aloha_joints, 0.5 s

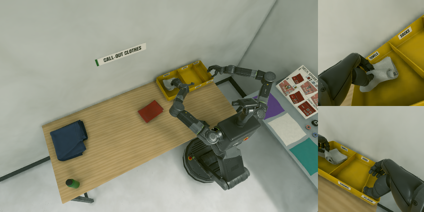R joints 118 52 -115 100 77 -37 59, 590 -189 213, 13 32 -94, 98 9 17, 44, tips 15 17 124, 21 76 125, 4 76 126, -13 76 121, -27 78 109. L joints 104 25 -119 82 40 -47 89, 684 126 108, 31 1 -95, -95 -1 -31, 2, tips 10 -43 122, 21 -57 126, 3 -62 127, -13 -52 122, -28 -53 109. Torso joints 256. Base. Camera -196 828 1736, 40 -24 -88, -45 -89 4
[1.814, 0.440, -2.077, 1.424, 0.705, -0.814, 1.560, 0.02, 0.010, -0.043, 0.122, 0.021, -0.057, 0.126, 0.003, -0.062, 0.127, -0.013, -0.052, 0.122, -0.028, -0.053, 0.109, 2.059, 0.906, -2.007, 1.750, 1.342, -0.643, 1.022, 0.45, 0.015, 0.017, 0.124, 0.021, 0.076, 0.125, 0.004, 0.076, 0.126, -0.013, 0.076, 0.121, -0.027, 0.078, 0.109, 0.256, 0.000, 0.000, 0.000]

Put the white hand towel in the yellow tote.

[1.784, 0.411, -2.082, 1.352, 1.025, -0.803, 1.328, 0.00, 0.020, -0.076, 0.103, 0.020, -0.034, 0.115, 0.004, -0.045, 0.120, -0.013, -0.050, 0.121, -0.028, -0.053, 0.109, 2.059, 0.905, -2.007, 1.750, 1.342, -0.643, 1.022, 0.45, 0.015, 0.017, 0.124, 0.021, 0.075, 0.125, 0.004, 0.076, 0.126, -0.013, 0.076, 0.121, -0.027, 0.079, 0.109, 0.256, 0.000, 0.000, 0.000]
